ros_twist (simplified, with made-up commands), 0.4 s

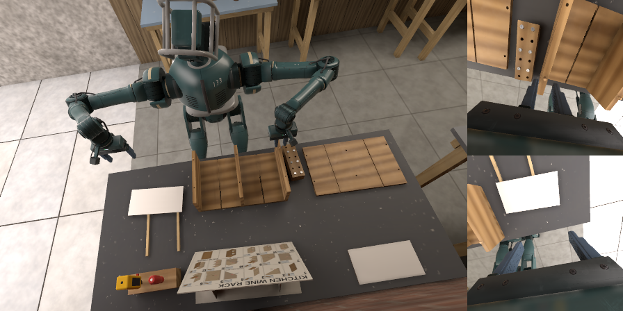R 355 -374 279, 0 1 -100, -1 -100 -1, 89. L 352 293 181, 0 0 -100, 1 -100 0, 27. Base. Camera 888 86 1105, -49 -1 -87, 13 99 -8

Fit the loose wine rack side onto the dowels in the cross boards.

right_twist: {linear: {x: 0.000, y: 0.000, z: 0.000}, angular: {x: 0.00, y: 0.00, z: 0.00}}
right_gripper: {position: 0.089}
left_twist: {linear: {x: -0.001, y: 0.000, z: 0.051}, angular: {x: 0.00, y: 0.00, z: 0.00}}
left_gripper: {position: 0.040}
cmd_vel: {linear: {x: 0.000, y: 0.000}, angular: {z: 0.000}}
